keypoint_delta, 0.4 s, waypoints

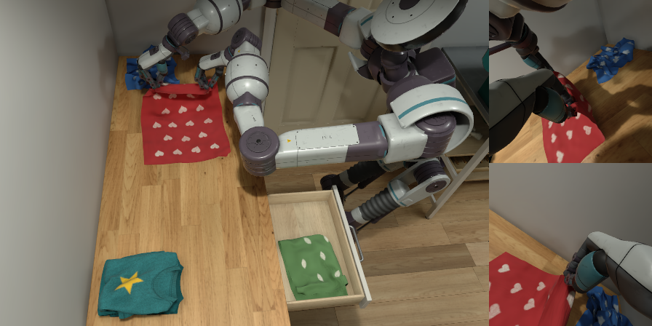R -292 1016 1153, -6 100 -1, -98 -6 -18, 0, tips 21 43 152, 29 54 152, 7 57 152. L -79 1034 1190, -7 100 0, 100 8 -4, 0, tips 20 -55 152, 28 -72 155, 6 -70 152. Base. Camera 2019, 4 79 61, 100 -5 0

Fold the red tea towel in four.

R505513465503500501503500501t505531487i499483491m500492496 L504511472504501498503501497t505470485i501524489m501506497 B500500500
